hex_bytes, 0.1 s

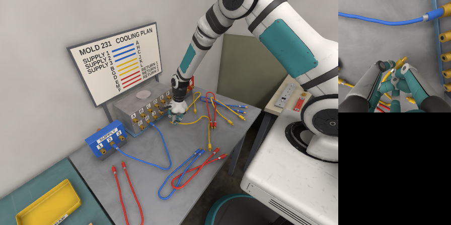R -14 610 656, -14 99 -5, 42 11 90, 14, tips 0 -10 148, -13 4 119, 11 15 150, -6 15 148, 20 7 92. Base. Camera 678, -6 63 77, 100 9 0

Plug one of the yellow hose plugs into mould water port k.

87E8598057F382F948FF2800800800800800800800800800800800800800800800800800800
